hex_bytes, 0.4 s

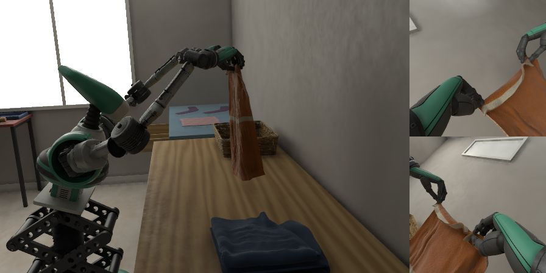R 106 104 1465, 53 65 54, 45 -76 48, 0, tips 21 47 121, 23 65 127, 4 59 126, -12 53 122, -27 56 109. L 88 101 1696, 70 64 -32, -58 77 28, 0, tips 12 -49 123, 22 -48 125, 3 -53 127, -13 -47 122, -28 -49 109. Base. Camera 1393, -1 24 97, 100 4 0

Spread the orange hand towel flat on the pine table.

7978CB7CA7B87F4816FFF8008008008008008008008008008008008008008008007B57257DC83C7E77E4FFF800800800800800800800800800800800800800800800800800800
